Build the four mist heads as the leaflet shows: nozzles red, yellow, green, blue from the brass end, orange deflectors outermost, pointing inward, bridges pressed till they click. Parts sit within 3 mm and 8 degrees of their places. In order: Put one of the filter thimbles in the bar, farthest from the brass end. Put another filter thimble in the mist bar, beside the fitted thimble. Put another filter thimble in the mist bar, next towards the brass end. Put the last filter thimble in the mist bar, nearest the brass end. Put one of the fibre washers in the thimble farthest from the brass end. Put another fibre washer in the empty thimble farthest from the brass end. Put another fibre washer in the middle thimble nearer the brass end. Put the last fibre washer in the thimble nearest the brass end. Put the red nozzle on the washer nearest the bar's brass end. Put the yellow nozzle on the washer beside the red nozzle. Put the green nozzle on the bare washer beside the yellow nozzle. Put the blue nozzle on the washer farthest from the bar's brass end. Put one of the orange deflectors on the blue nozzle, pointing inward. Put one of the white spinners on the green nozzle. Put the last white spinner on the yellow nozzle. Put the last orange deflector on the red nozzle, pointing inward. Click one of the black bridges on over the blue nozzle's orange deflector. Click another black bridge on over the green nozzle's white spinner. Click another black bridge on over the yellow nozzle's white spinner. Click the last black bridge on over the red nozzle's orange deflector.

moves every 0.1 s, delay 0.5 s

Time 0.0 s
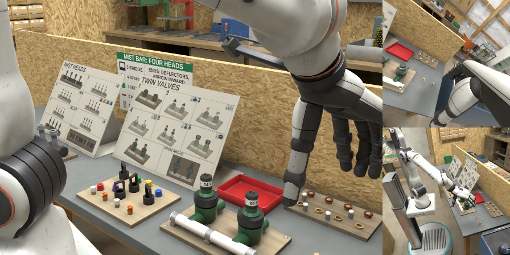C520 R550570394499600500578500563137t521485675i530648677m506649678r482650673l460647646e430478385

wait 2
Ri501500500m501500500r500485502l500497502
Ri503500500m502500500r501441491l502469509
Rm503500500r502416458l509424494
Ri503501500r503428424l511413455
Rr501466433l506444432
Rr501493464l502483451
Rr501500491l501500480
Rr501500497l501502494
R500499500
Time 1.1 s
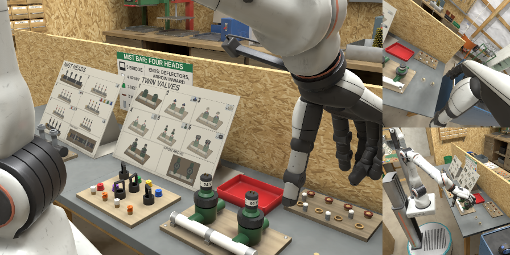C520 R550570394499600500578500563137t521485675i533649677m508649678r484563631l468571640e430478385

Rl500501496
Re498506500
Re497510500
R499499500e497511501
Re497512500
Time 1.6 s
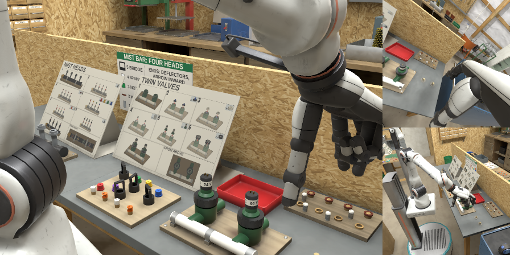C520 R550570394499600500578500563137t521484675i534648677m509649678r486557594l470555587e430478385

Re497514500
R500499500e497516500
Re497518500
Re497520500
Re498520500
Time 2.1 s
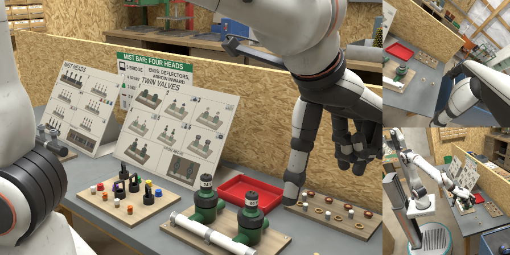C520 R550570394499600500578500563137t521484675i534648677m509649678r486557594l469555585e429483386

Re498520500
Re499521500
Re499521500
Re500521500
Re500521500
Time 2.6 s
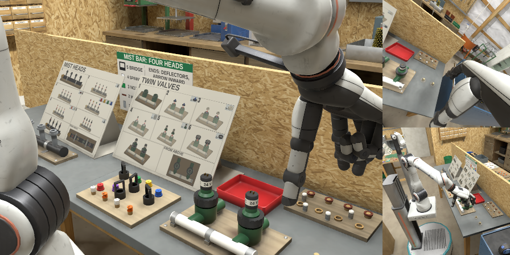C520 R550570394499600500578500563137t521484675i534648677m509649678r486557594l469555585e427493386

Re500521500
Re501521500
Re502521500
R500500500e502520500
Re502517500
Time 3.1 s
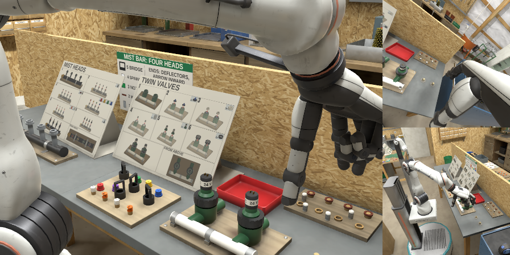C520 R550570394500600500578500563137t521484675i534648677m509649678r486557594l469555585e426504386

Re502513500
Re502511500
R500501500e501509500
Re501507500
hold
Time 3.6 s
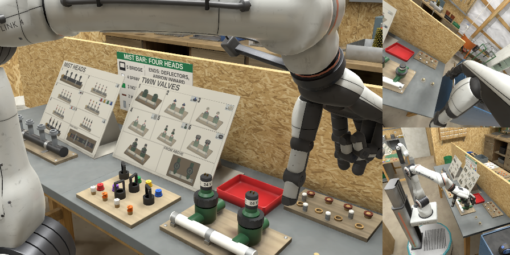C520 R550570394499600500578500563137t521484675i534648677m509649678r486557594l469555585e426515386

hold
hold
hold
R504499503t500505501i500495501m500495500
R509498508t500510502i500489501m500489500
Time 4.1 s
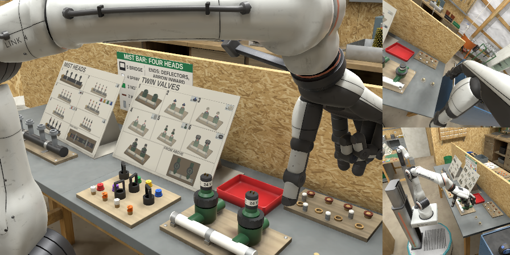C520 R550570394499600500578500563137t521484675i534648677m509649678r486557594l469555585e427519386

R514500513t500511501i500489500m500488500
R517505517500499500500t500513500m500488500
R519508521500498500500t500510500i500494499m500488500
R519510523500498499500t500511500i500489500m500488500
R518511524501497499500t500512500i500488500m500488500
R516512524501497499500t500511500i500489500m500488500
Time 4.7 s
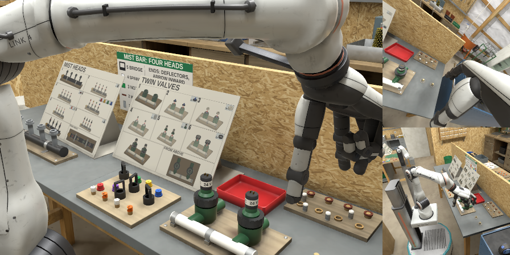C520 R553569396499600500578501563128t522491677i534638680m509641678r486557594l469555585e430519385

R516513525501497499500t500510500i500489500m500488500
R515513525501496499500t500510500i500488500m500488500
R514514524501496499500t500509500i500488500m500488500
R513515525501497499500t500509500i500488500m500488500
R512515525501497499500t500509500i500488500m500488500
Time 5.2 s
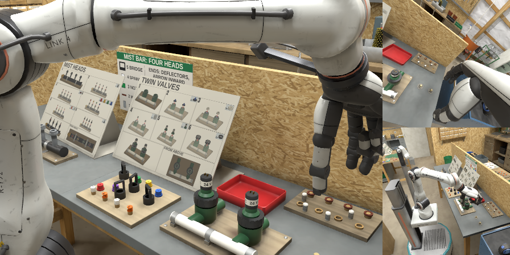C520 R563574408498600500575502566093t522510677i534624678m509623678r486557594l469555585e441519385

R512515526501496499500t500510500i500488500m500488500
R511514525501496499500t500510500i500487500m500488500
R511515525501497499500t500510500i500487500m500488500
R511516525501497499500t500511500i500488500m500490500
R510516525500497499500t500511500i500494500m500495500
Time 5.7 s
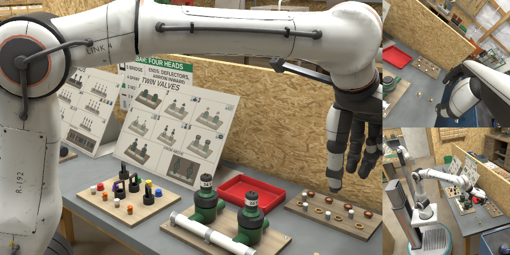C520 R571582421498600500570501571060t522524677i534605678m509604678r486557594l469555585e451521386

R509516524500496499500t500512500i500496500m500497500
R509517524501496499500t500503499i500496499m500497499
R510517524501497499500t501511496i499492497m500493497r500501497l501501497
R510518525501497499500t500501500i500499500m500499500r500501500l501500500
R510518524501497499500t500509498i499498499m500498499r500501499l501500499
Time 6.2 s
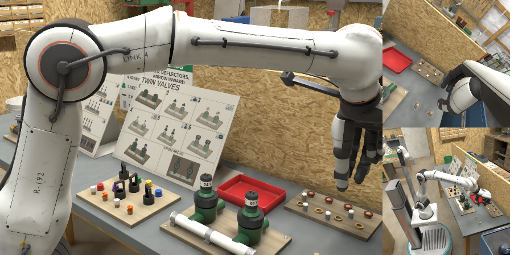C520 R578591435498600500565501576026t522539677i534586678m509586678r486557594l469555585e461523389

R509519523501496499500t501513497i499496499m500496498r500501496l500501497
R509519522501496499500t499498501i500503501m500502501r500500501l500500501
R510519521501497499500
R511519521501497499500t499490503r500500503l500500502
R511520520501497499500t500497501r500500501l500500501
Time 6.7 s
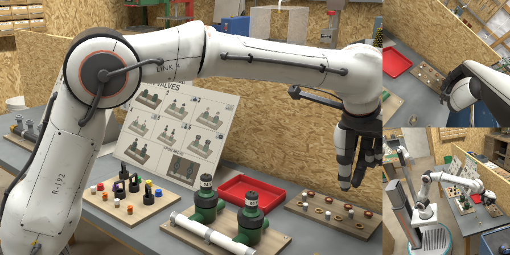C520 R584601449498600499560501580009t522550675i533580677m509581677r486557592l470556584e471527394

R512520518501497499500
R514519517501498499500
R514517514501499499500
R512515512
R509512508
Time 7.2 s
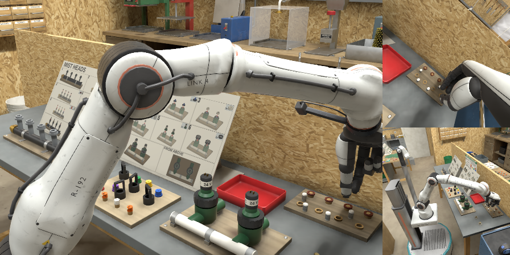C520 R590612461499600499554501584013t521549676i533584678m509583678r486557593l469556584e481534400

R507511506
R504507503
R501505501
R500503500
R500503500
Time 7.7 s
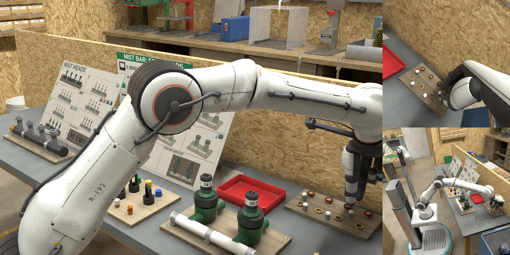C520 R597622469499600500552501586013t521549677i533584678m509583678r486557594l469555585e490541404

hold
hold
R499499499
hold
hold
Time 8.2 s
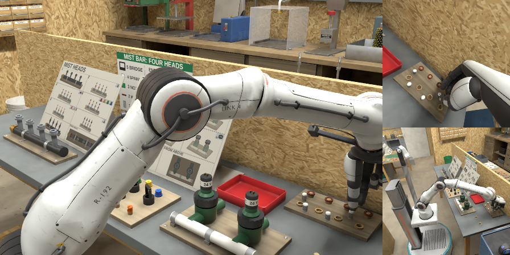C520 R599626471499600500552500585013t521549677i533584678m509583678r486557594l469555585e491543405

hold
R499498499
hold
R499498499
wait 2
R499499500
hold
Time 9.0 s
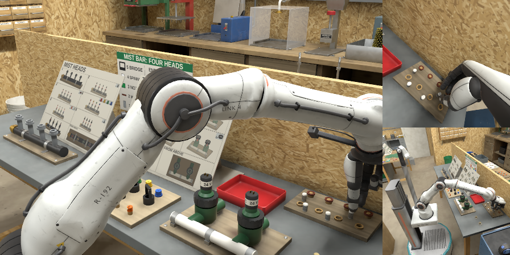C520 R599626471499600500552500585013t521549677i533584678m509583678r486557594l469555585e491543405

hold
R497505500
R495511501
R496512501
R498509500
R499507499
R499505499
R499503499
hold
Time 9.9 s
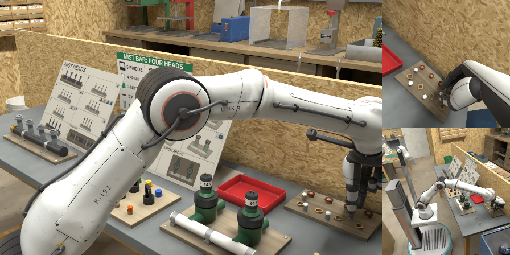C520 R598629471499600500552500585013t521549677i533584678m509583678r486557594l469555585e491543405

hold
Rt500503500i500496500m500497500
Rt500505500i500494500m500495500
Rt500505500i500494500m500495500
Rt500505500i500494500m500495500
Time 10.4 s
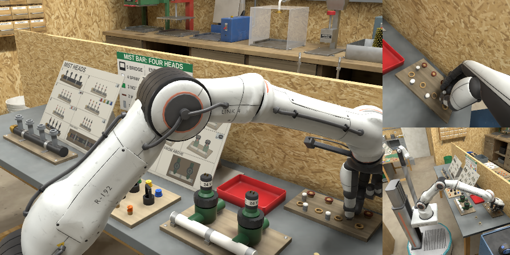C520 R598632471499600500552500585013t521549677i533584678m509583678r486557594l469555585e491543405

Rt500499500i500494500m500495500
Rt500503499i500498499m500498499r500500499l501500499
Rt501507497i499498498m500498498r500500496l501501496
Rt501509497
Rt501509498i499497499m500497499r500500496l501501496
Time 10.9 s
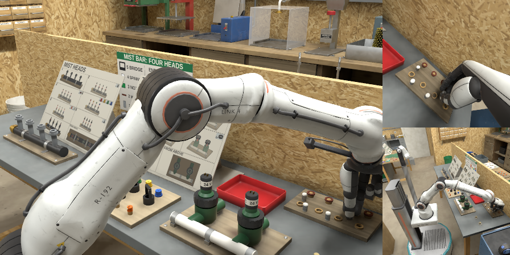C520 R598632471499600500552500585004t521553677i534578679m509579678r486557594l469555585e491543405

Rt500507499m500496499r500500496l501501496
Ri499495499m500495498r500500496
Rr500501496l500501497
R500499500r500501496l500501497
hold
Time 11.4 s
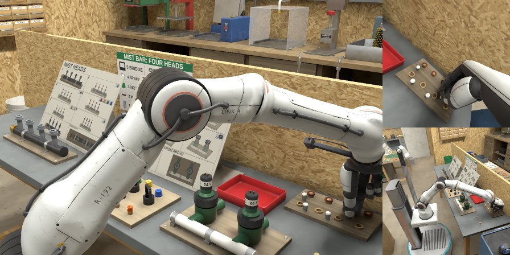C520 R598633471499600500552500585002t522555676i534577678m509578678r486557590l470556581e491543405

R499498500r499501497l500501497
R499494499
R497488500
R488480501500499500500r500502499
R475474504
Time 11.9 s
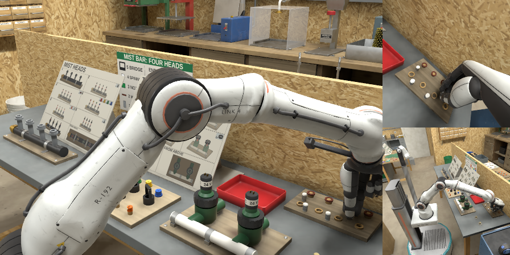C520 R598632471499600500552500585002t522554677i534576678m509578678r486558584l470558576e492543405

R462473506
R452478509500499500500
R446483511500498500500
R446486512499497501500
R446488513499496501500
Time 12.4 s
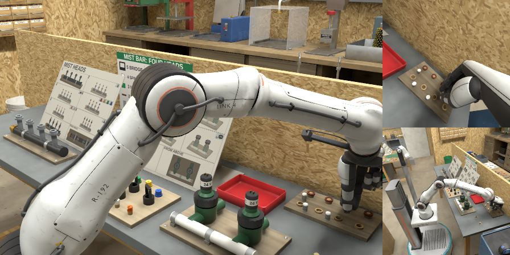C520 R595627472499600500551500586002t522554677i534576678m509578678r486559581l469559574e489541405

R446489514500495501500
R445490514500495501500
R446491514500496501500
R446492516500496501500
R447493517500495501500
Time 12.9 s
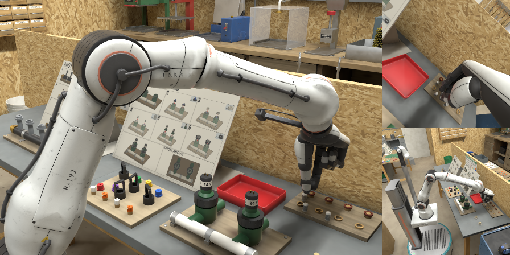C520 R566616478501600500548499588001t522554677i534576678m509578678r486560581l469559574e465526400

R447494517500495501500
R447494517500496501500
R447493518500496501500
R448494519500496501500
R448495520501495501500
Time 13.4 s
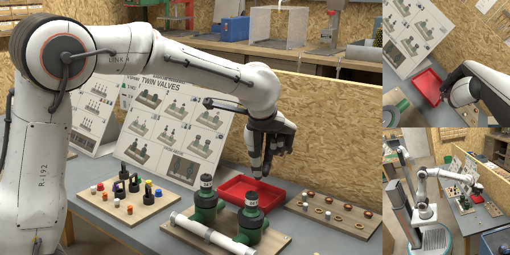C520 R536612487501600501541499591001t522554677i534576678m509578678r486560581l469559574e447520394

R448495520501495501500
R449495520500496501500
R449496521500496501500
R448496522501495501500
R448496522501495501500
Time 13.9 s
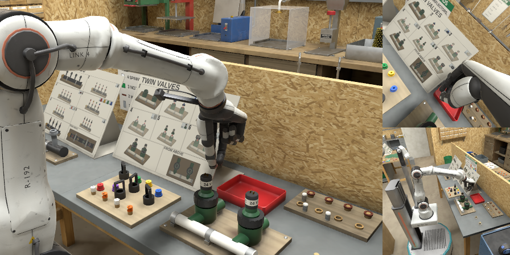C520 R508609498502600501534499594001t522554677i534576678m509578678r486560581l469559574e437519388

R450497522501496501500
R450497524501496501500
R450497524501496501500
R450497524501496501500
R451498524501495501500
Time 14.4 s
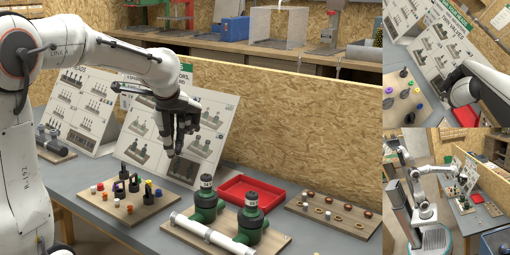C520 R480607510502600501526499597001t522554677i534576678m509578678r486560581l469559574e434519385

R450497526501495501500i500497499
R451498527501496501500
R452498527501496501500
R452498527501496501500
R453498527501496501500
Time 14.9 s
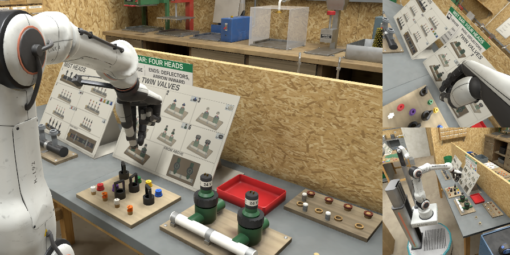C520 R453606524502600501519498598001t522554677i534576678m509578678r486560581l469559574e435519390

R454499528501495501500
R453499529501495501500
R453500530501496501500
R455500530501496501500
R455500531502497501500
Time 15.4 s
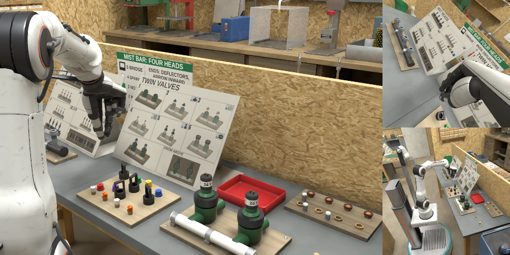C520 R426605540503600501511498599001t522555677i534576678m509578678r486560581l469559574e433521404

R456501532502498501500
R457502532501498501500
R462502530
R470502525
R479503518
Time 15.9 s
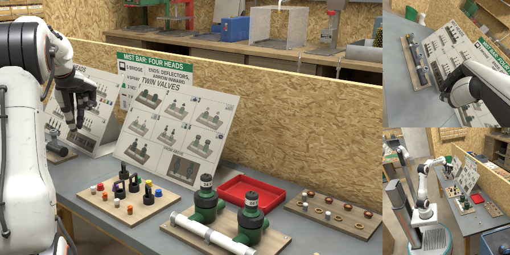C520 R401605557502600501504498600001t522555677i534576678m509578678r486560581l469559574e426528422

R489503511
R495502505
R499500502
hold
hold
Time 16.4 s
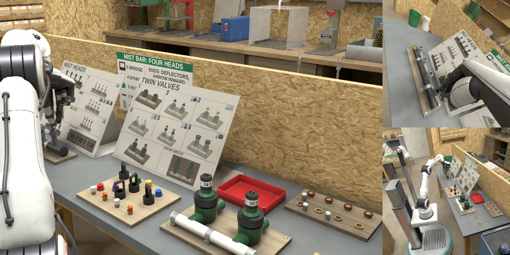C520 R382607572502600501502499600001t522555677i534576678m509578678r486560581l469559574e417540439

hold
hold
hold
R501499499
R502499498
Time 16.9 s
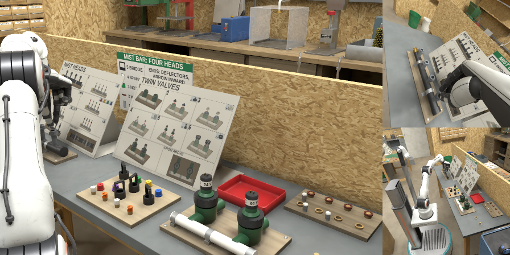C520 R380608574502600502502498600001t522555677i534576678m509578678r486560581l469559574e416541441

hold
hold
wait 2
Rt501508497
hold
hold
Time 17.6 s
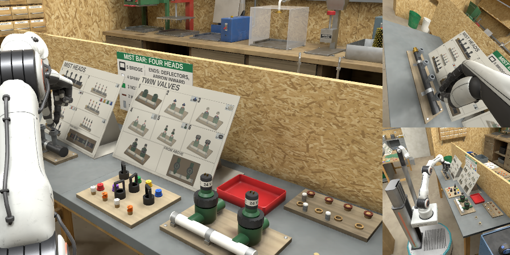C520 R381608574502600502502498600001t522555677i534576678m509578678r486560581l469559574e416541440

R501502498502500501500
R501505497504500502500
R501506496503500502500
R500505498502500501500
R500505499
R500505499
R501504499
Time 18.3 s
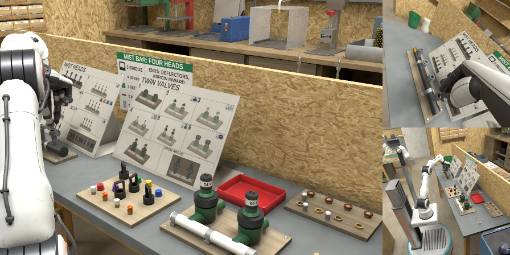C520 R381609574501600504502496600000t522555676i534576678m509578678r486560581l469559574e417539438

R501504499
R500502499
hold
hold
hold
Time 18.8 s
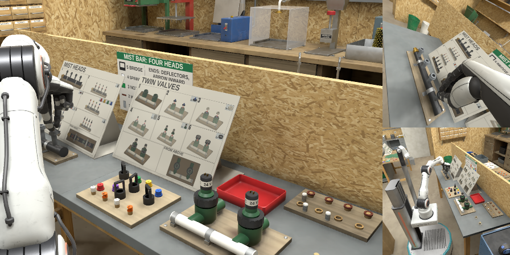C520 R381612573500600507502493600000t522555676i534576678m509578678r486560581l469559574e417538438

Rt500504499i499498499m500498499
Rt500501500i500499500m500499500
Rt500499500i500501500m500501500
Rt500499500i500502500m500502500
Rt500498500i500503500m500503500
Rt500497500i500504500m500504500
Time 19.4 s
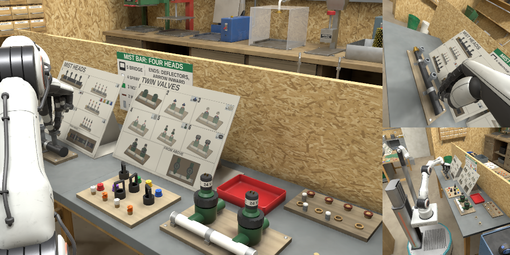C520 R381613573500600507502493600001t522555676i534576678m509578678r486560581l469559574e417539438

Rt500495500i500508500m500506500r500498504l500499502
R501499499t500497500i500505500r500498506l500500505
Rm500502500r500499505l501498507
Rt499500500i499500500r500500503l500499505
Rm500499500r500500503
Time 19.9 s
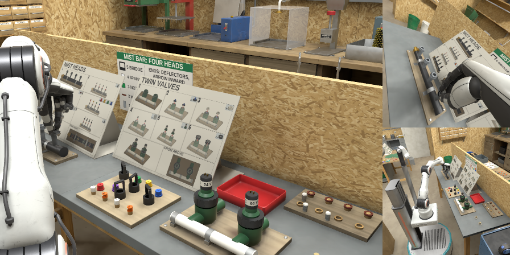C520 R381613573500600507502493600007t522552677i534579678m509580678r486560581l469559574e417539438

Rl500500502
Rr500500503l501500502
Rr500500503
Rr500500503l501499502
R501495498
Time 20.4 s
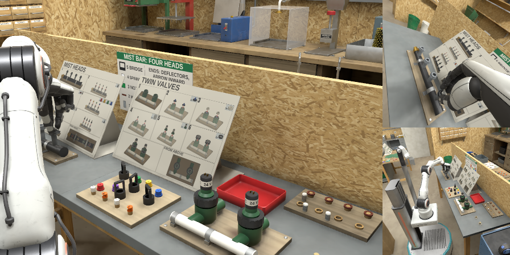C520 R381614573500600507502493600014t521549677i533584678m509584678r486558588l469557581e417538438

R502487497r500499502
R512483491l500499501
R527486479
R539491470500501500500
R543493468500503500500
R543494468499504500500
R545495468498506500500
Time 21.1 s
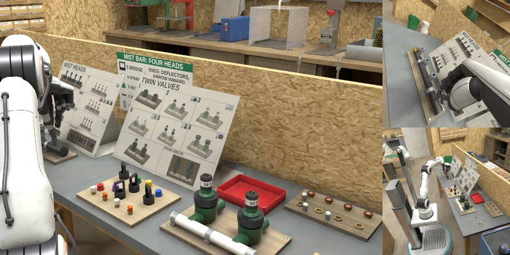C520 R382610573500600507502493600014t521549677i533584678m509584678r486558593l470556584e418537436

R547496469498507500500
R547497470498507500500
R546497470498507500500
R547498470498508499500
R548498471498508499500
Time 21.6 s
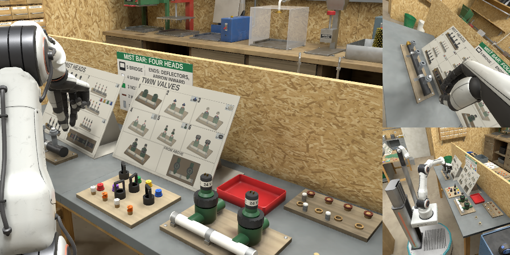C520 R403606557499600508507492599014t521549677i533584678m509584678r486557593l469555585e428525417

R548499472498508499500
R548499473498507499500
R548499474498507499500
R549499474498508500500
R550499474499508500500
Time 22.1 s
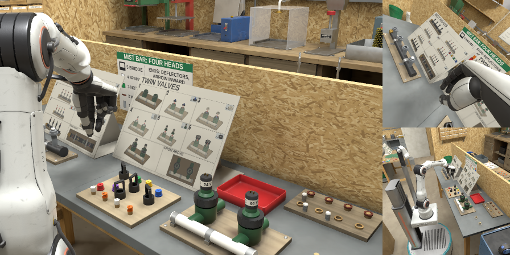C520 R428605540499600506521494598014t521549677i533584678m509584678r486557593l469555585e433520400

R550500475499508499500
R549500476498508499500
R550501476498508499500
R552501476499507499500
R552501477499507499500
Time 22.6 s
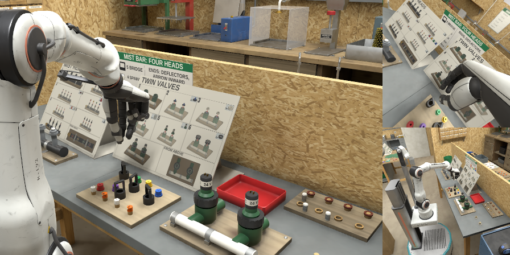C520 R453605525499600505535496594014t521549677i533584678m509584678r486557593l469555585e435519388

R552502478498508499500
R552503479498508499500
R553503479499508499500
R553503480499508499500
R552504482499508499500
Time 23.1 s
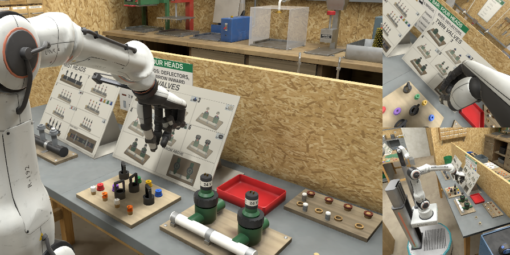C520 R480605512499600504547497588014t521549677i533584678m509584678r486557593l469555585e434519384

R552505483499508499500
R553506483499508499500
R554506484499508499500
R554507486499508499500
R553509488499507499500
